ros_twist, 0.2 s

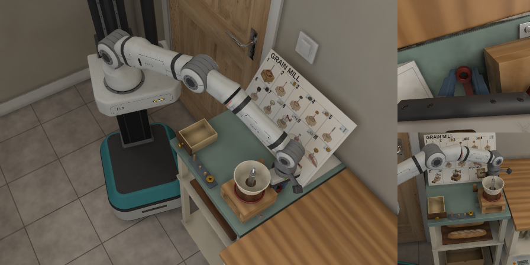R 655 430 12, 0 -1 -100, 12 -99 0, 29. Base. Camera 1183 -17 1224, -56 17 -81, 28 96 0

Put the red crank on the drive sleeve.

twist: {linear: {x: 0.000, y: 0.000, z: 0.052}, angular: {x: 0.00, y: 0.00, z: 0.00}}
gripper: {position: 0.000}
cmd_vel: {linear: {x: 0.000, y: 0.000}, angular: {z: 0.00}}
